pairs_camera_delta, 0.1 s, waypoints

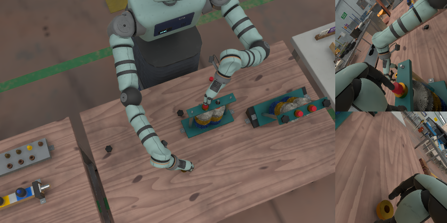R 73 250 1527, 2 39 92, 99 13 -7, 28, tips 13 11 105, 13 67 105, 5 36 62. L 172 -50 1430, 0 42 91, 55 -76 35, 21, tips 12 -17 104, 13 -63 105, 5 -37 62. Base. Camera 1525, -1 -39 -92

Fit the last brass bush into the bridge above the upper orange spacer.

R: position x=-1 y=+1 z=+1 rotation rx=+0.1 ry=+0.0 rz=+0.0 grip=-10 thumb thumb_x=+0 thumb_y=+8 thumb_z=+0 index index_x=+0 index_y=-9 index_z=+0 middle middle_x=+0 middle_y=+0 middle_z=+0 | L: position x=+0 y=+6 z=+11 rotation rx=+1.4 ry=+0.7 rz=-0.5 grip=-1 thumb thumb_x=+0 thumb_y=+0 thumb_z=+0 index index_x=+1 index_y=-1 index_z=+1 middle middle_x=+0 middle_y=+0 middle_z=-1 | base forward=+0 left=+0 turn_left=+0.0
